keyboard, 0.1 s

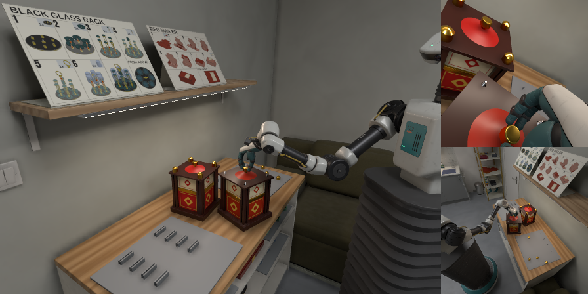R 121 464 1045, -2 100 2, -61 -3 79, 24, tips 16 29 124, 23 68 125, 6 69 125, -10 43 56, -22 42 51. Base. Camera 724, 0 33 94, 100 0 0

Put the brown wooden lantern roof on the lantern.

> d2 r7 w4 z12 ring 0 0 1 little 0 0 1
